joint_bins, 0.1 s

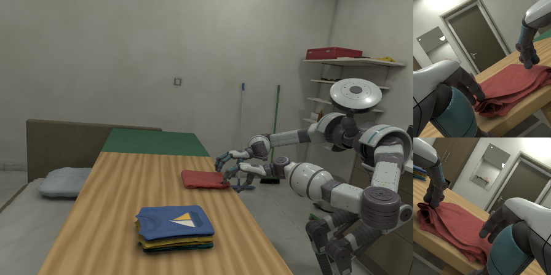R joints 92 49 -67 122 8 -61 71, 797 -92 30, 52 14 -84, 83 13 54, 65, tips 21 15 153, 30 100 155, 6 101 155. L joints 104 49 -81 122 7 -61 80, 798 69 29, 52 -15 -84, -83 15 -54, 65, tips 22 -15 153, 30 -101 154, 6 -101 155. Torso joints 275. Base. Camera 1239 1314 551, -22 -95 -22, -97 19 11

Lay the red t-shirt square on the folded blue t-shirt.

128 128 128 126 130 129 128 138 128 128 128 128 128 128 128 128 128 128 128 128 126 132 129 127 140 128 128 128 128 128 128 128 128 128 128 128 128 128
